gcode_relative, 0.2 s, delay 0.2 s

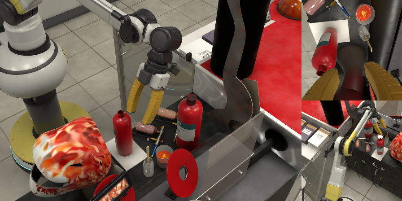R 85 -723 233, -46 -4 -89, 9 -100 0, 51. Camera -337 -1328 1050, 43 55 -71, 78 -63 -2

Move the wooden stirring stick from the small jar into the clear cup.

G91 G1 X-5.1 Y-18.2 Z-16.3 A0.0 B-3.0 C-1.9 S50.1
